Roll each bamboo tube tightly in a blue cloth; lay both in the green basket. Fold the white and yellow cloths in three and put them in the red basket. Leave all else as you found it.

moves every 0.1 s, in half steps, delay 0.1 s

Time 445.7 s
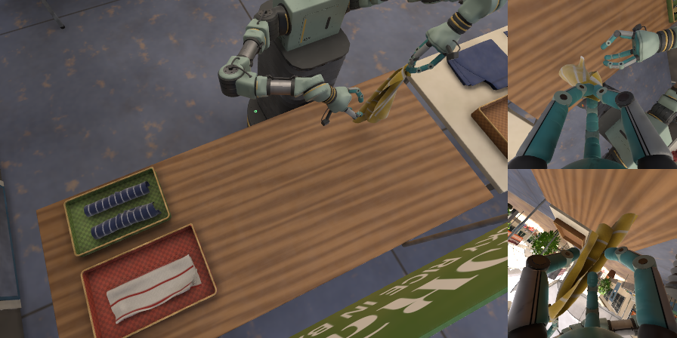C568 R596732403580560509478515596044t500470647i526515647m474515647e482707416 L629690414460590484416457467000t500507648i507500647m492495648e655671485

R499506524504494503500 L492500523500522500500
R499506526504492503500 L492500523500524500500
R499506528506492503500 L492500523500524500500
R499504528506492503500 L492500523500524500500
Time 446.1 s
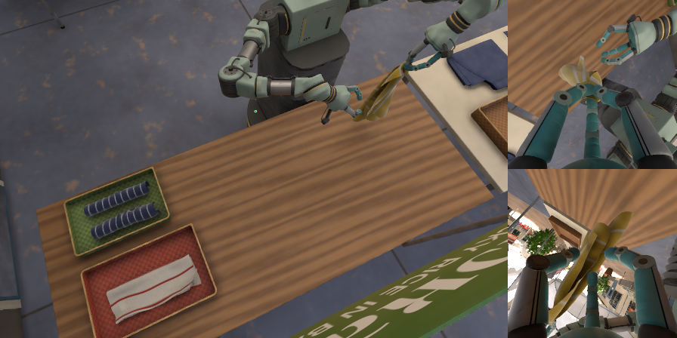C568 R596733406579560513474513596044t500470647i526515647m474515647e482708415 L628690417459590489413457477000t500507648i507500647m492495648e655671485

R499504526506492503500e507500497 L492500523500524500500
R499504526506494503500e507500497 L492500523500524500500
R501506527506494501500e507500497 L492500523500524500500
R501506527504494501500 L492500523500524500500
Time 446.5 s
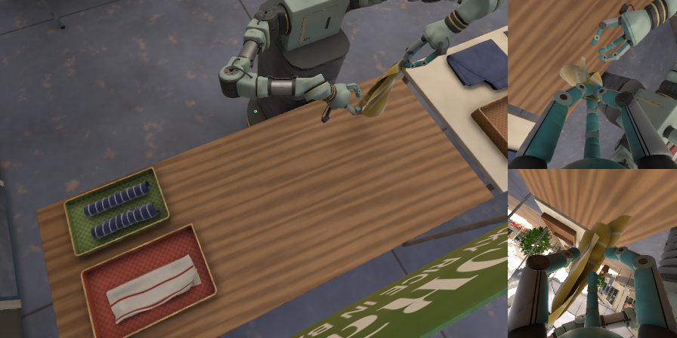C568 R595734410577561518470509595044t500470647i526515647m474515647e482708415 L626690420458590494410457488000t500507648i507500647m492495648e654670485

R501506527504492501500 L492500523500524500500
R499504526504492503500 L492500523500524500500
R499504528506492503500 L492500521500524500500
R499504526506494503500 L492500521500522500500
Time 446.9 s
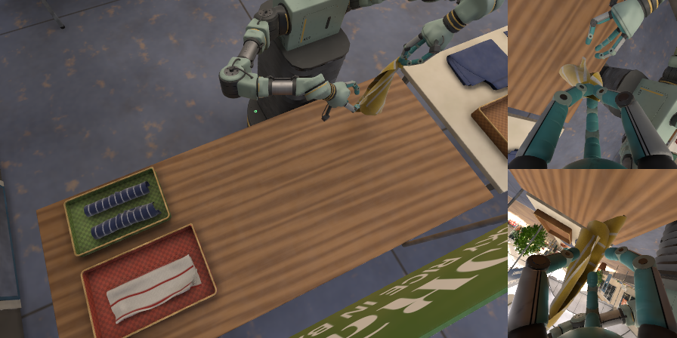C568 R595736414576561523467507594044t500470647i526515647m474515647e482708415 L625690422457590500410457500000t500507648i507500647m492495649e654670485

R499504524504494503500 L492500519500520500500
R501504518504494501500 L493498517498518500500
R499502514 L495498515498514500500
R500500510
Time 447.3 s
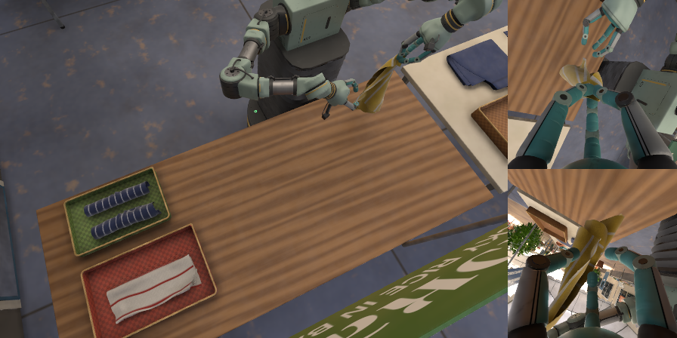C568 R595737417575561526464504593044t500470647i526515647m474515647e483709415 L624690425458590504410457509000t500507648i507500647m492495649e653669485

L499500508500504500500
hold
hold
hold
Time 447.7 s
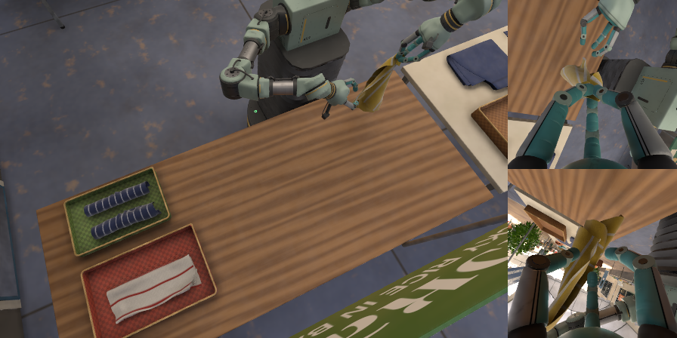C568 R595737418574561527463504593044t500470647i526515647m474515647e483709415 L624690425458591505410458513000t500507648i507500647m492495649e653669486

hold
hold
hold
hold
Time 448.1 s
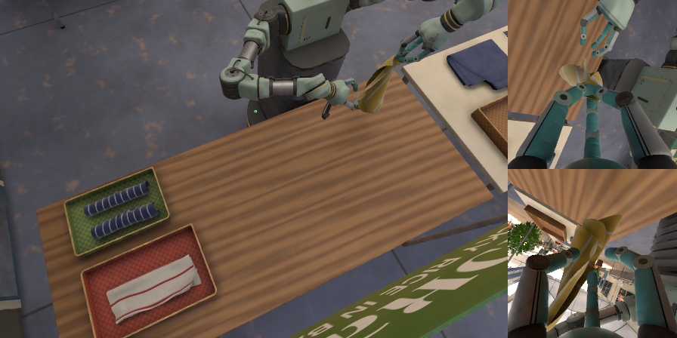C568 R595737418574561527463504593044t500470647i526515647m474515647e483709415 L624690425458591505410458512000t500507648i507500647m492495649e653669485

hold
R505502505
R509506508500500502500
R516512511
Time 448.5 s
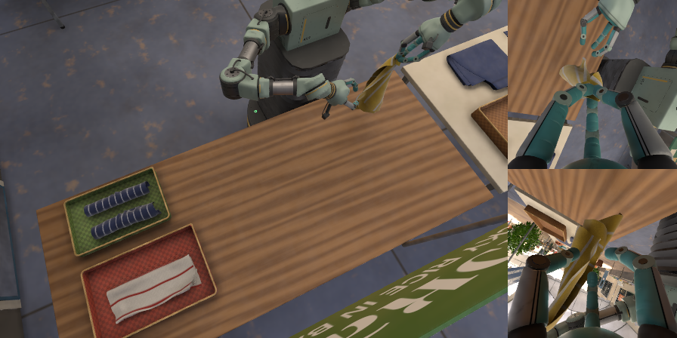C568 R595737418574561527463504593044t500470647i526515647m474515647e483709415 L624690425458591505410458512000t500507648i507500647m492495649e653669485

R520516512
R524520513
R526522513
R528524515
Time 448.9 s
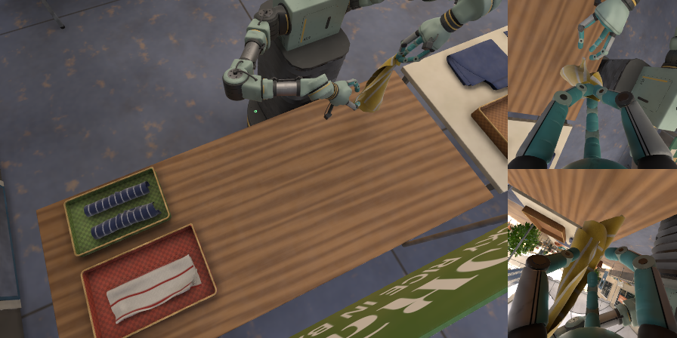C568 R598740420574562527463503593044t500470647i526515647m474515647e485710414 L624690425458591505410458512000t500507648i507500647m492495649e653669485

R528524515
R530524516
R530524516e530504491
R528522515
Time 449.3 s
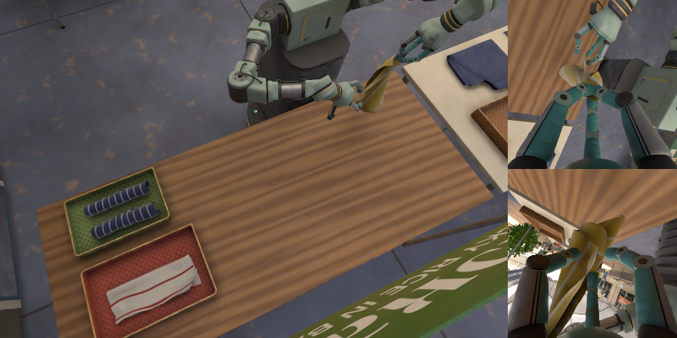C568 R603744422574562528463503593044t500470647i526515647m474515647e489711412 L624690425458591505410458512000t500507648i507500647m492495649e653669485

R522520512
R518514512
R515510509
R509506506
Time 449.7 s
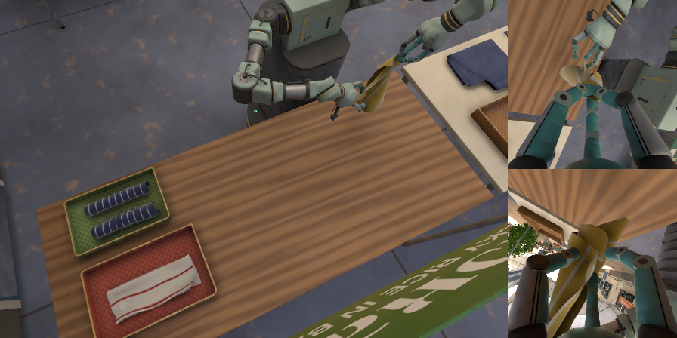C568 R606747423574562527463503593044t500470647i526515647m474515647e492712411 L624690425458591505410458512000t500507648i507500647m492495649e653669485

hold
hold
hold
hold
hold
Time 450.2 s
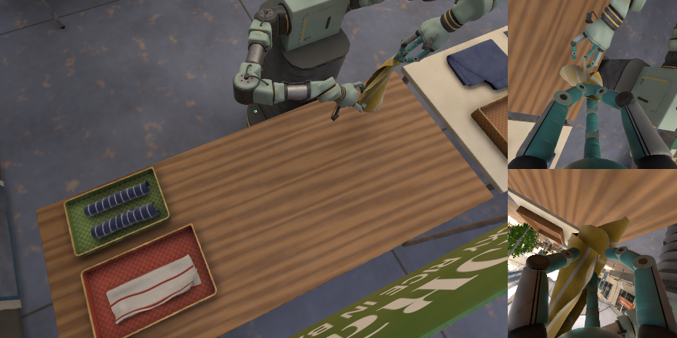C568 R607748423574562527463503593044t500470647i526515647m474515647e493712411 L624690425458591505410458512000t500507648i507500647m492495649e653669485

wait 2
Rt500506500i496497500m505497500
hold
Rt500506500i495497500m505497500
Rt500506500i495498500m505497500
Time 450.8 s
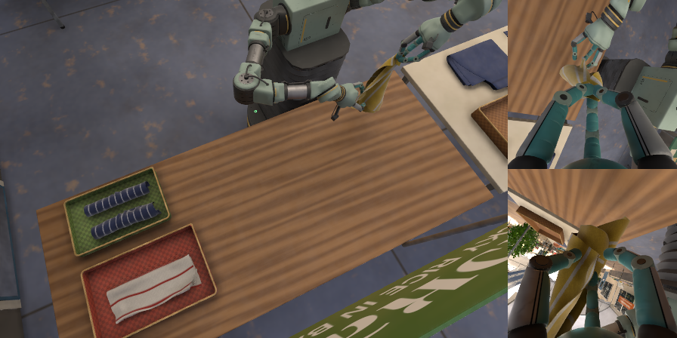C568 R607748423574562527463503593036t500474647i523513647m478513647e493712411 L624690425458591505410458512000t500507648i507500647m492495649e653669485

Rt500506500i495498500m505497500
Rt500506500i495497500m505497500
Rt500506500i495497500m505497500
Rt500506500i495497500m505497500
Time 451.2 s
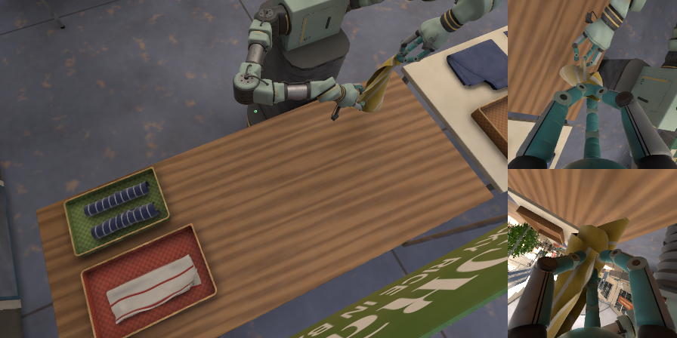C568 R607748423574562527463503593023t500481647i518511647m483510647e493712411 L624690425458591505410458512000t500507648i507500647m492495649e653669485

Rt500506500i495497500m505497500
Rt500506500i495497500m505497500
Rt500506500i495497500m505497500
Rt500506500i495497500m505497500
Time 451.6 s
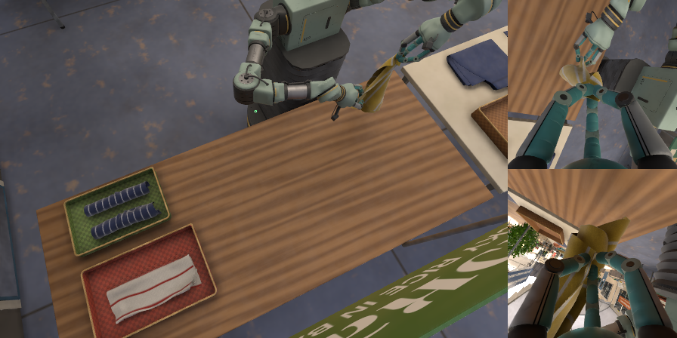C568 R607748423574562527463503593010t500489647i512507647m489507647e493712411 L624690425458591505410458512000t500507648i507500647m492495649e653669485

Rt500506499i495497499m506497499
Rt500507499i494497499m506496499
Rt500504499i494496499m507495499
Rt500503498i493496498m503497498
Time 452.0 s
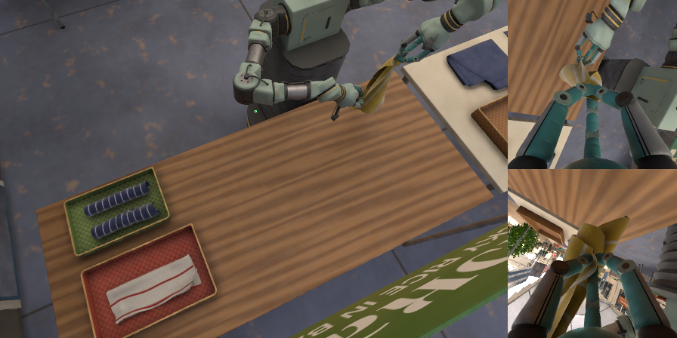C568 R607748423574562527463503593003t500492648i509506648m491506649e493712411 L624690425458591505410458512000t500507648i507500647m492495649e653669485

Rt500509496i491494495m510493494
Rt500517492i483490489m518489488
Rt500522487i477486482m525485481
Rt500522487i475485481m526484480
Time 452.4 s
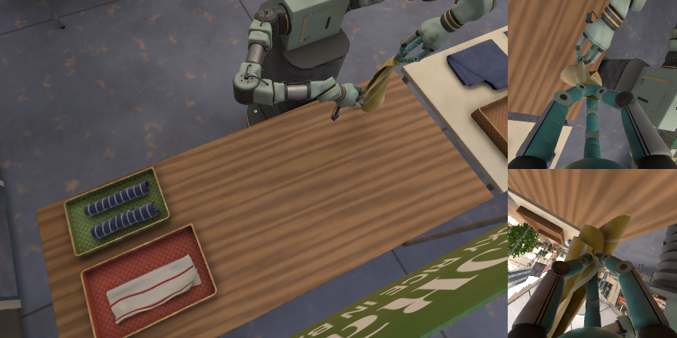C568 R607748423574562527463503593001t500493648i508505649m492505649e493712411 L624690425458591505410458512000t500507648i507500647m492495649e653669485

hold
Rm525484481
hold
hold
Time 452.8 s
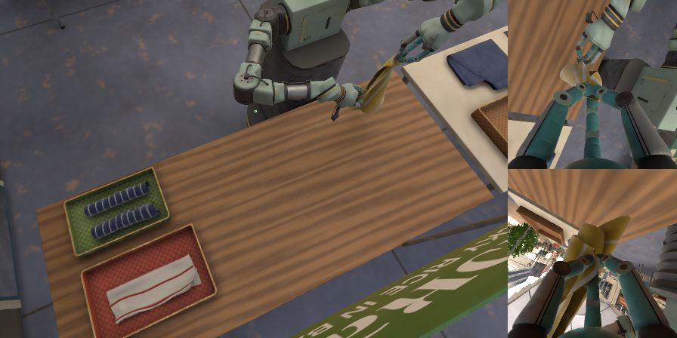C568 R607748423574562527463503593000t500494648i507506648m493506648e493712411 L624690425458591505410458512000t500507648i507500647m492495649e653669485

hold
hold
hold
hold
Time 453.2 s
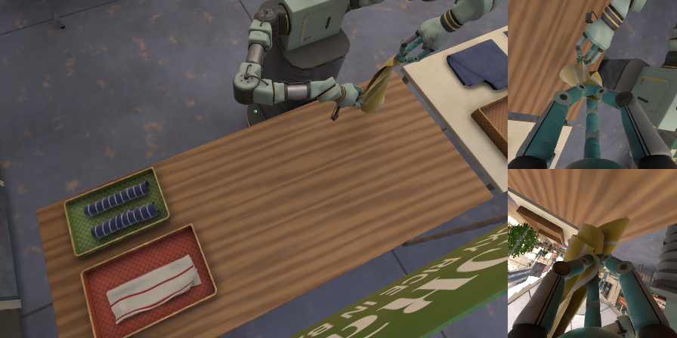C568 R607748423574562527463503593000t500494648i507506648m493506648e493712411 L624690425458591505410458512000t500507648i507500647m492495649e653669485

hold
hold
hold
hold
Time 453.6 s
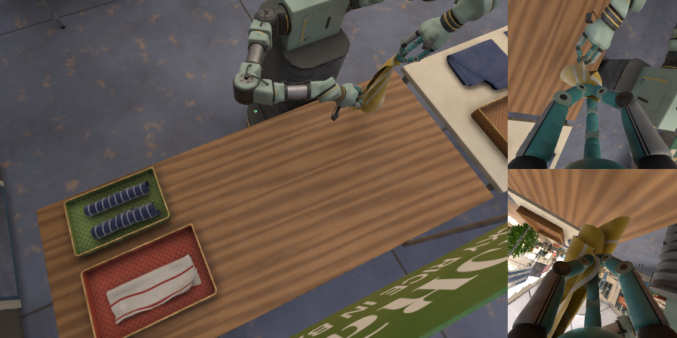C568 R607748423574562527463503593000t500494648i507506648m493506648e493712411 L624690425458591505410458512000t500507648i507500647m492495649e653669485

hold
hold
hold
hold
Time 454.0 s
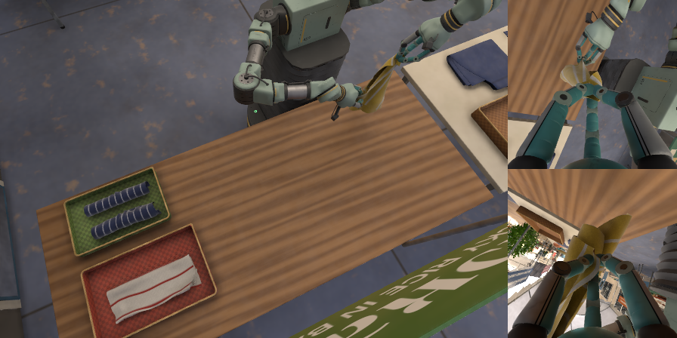C568 R607748423574562527463503593000t500494648i507506648m493506648e493712411 L624690425458591505410458512000t500507648i507500647m492495649e653669485

hold
hold
hold
hold
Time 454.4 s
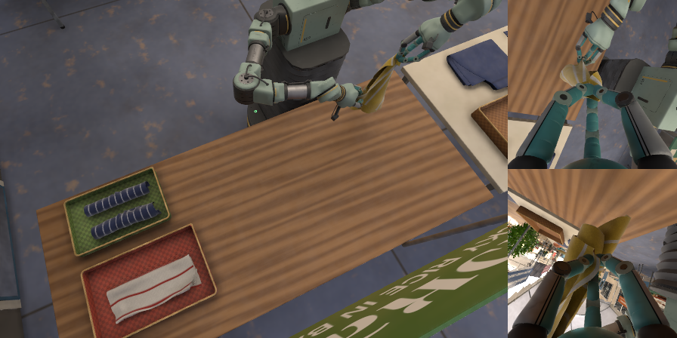C568 R607748423574562527463503593000t500494648i507506648m493506648e493712411 L624690425458591505410458512000t500507648i507500647m492495649e653669485

hold
hold
hold
R491494496497502506500 L502502502500498500500
R480492488492502509500 L506506501500496498500
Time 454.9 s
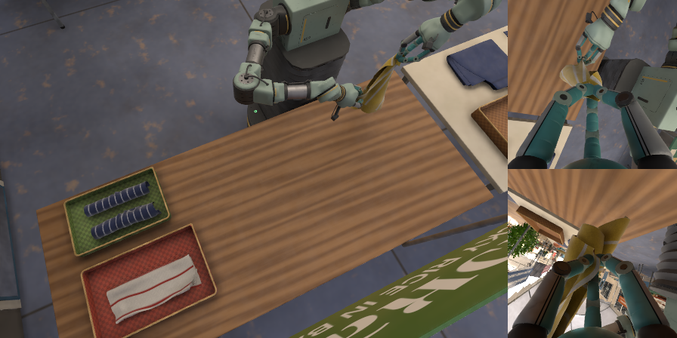C568 R607748423574562527463503593000t500494648i507506648m493506648e493712411 L624690425458591505410458512000t500507648i507500647m492495649e653669485

R464486475487502516500 L508510500501494496500
R455480467484502519500 L513514498499492496500
R447472459481504523500 L513516494499490494500
R445466457479504526500 L515518495499490494500
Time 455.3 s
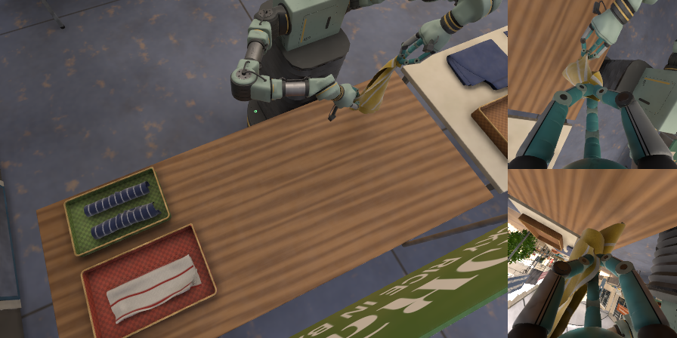C568 R602747419569569522464506593000t500494648i507506648m494506648e491708412 L625692424459591504409459509000t500507648i507500647m492495649e653669485

R445460455476506528500e492436519 L518518493499488494500
R447452455476504528500e500432520 L518520493499488494500
R452448454476506528500e506430522 L518520493499488494500
R455444457476504530500 L518520493501488494500
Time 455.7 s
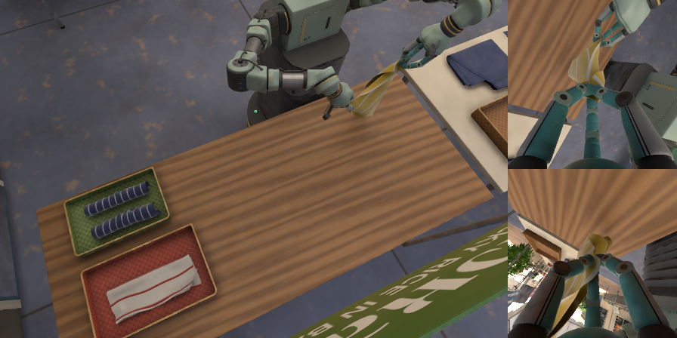C568 R593741411559580512465512593000t500494648i507506648m494506648e489699415 L628695423462593501407462504000t500507648i507500647m492495649e656670486

R459440458476506530500 L518518493501490492500
R465436461476504530500 L518518493500490492500
R469432461476504528500i476484481 L518518493500490492500
R474428465476504528500 L518518493499488494500
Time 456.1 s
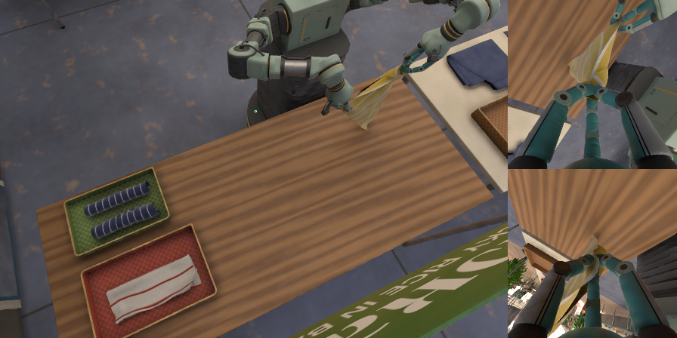C568 R586733404546589500465518592000t500494648i507506648m494506648e490689419 L631699421466594500406466498000t500507648i507500647m492495649e656672485

R482424466476506528500 L518520493499488494500
R487424471478506530500 L518520491499488494500
R495420473478506530500e563428534 L518520491499488494500
R499420475476504528500e568430537 L518518491501488494500
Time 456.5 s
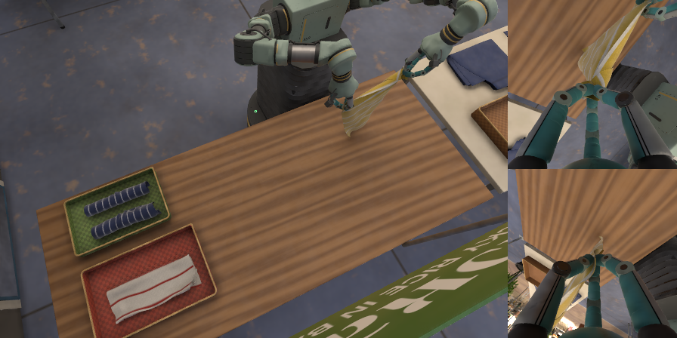C568 R583722398531594488464524590000t500494648i507506648m495507648e496678423 L633702419469595498405469492000t500507648i507500647m492495649e658673485

R504422478477504526500 L516518493501490494500
R507428483479504523500 L513516494501490494500
R509440487484504519500 L511512498499492494500
R508454491487502516500 L509508498
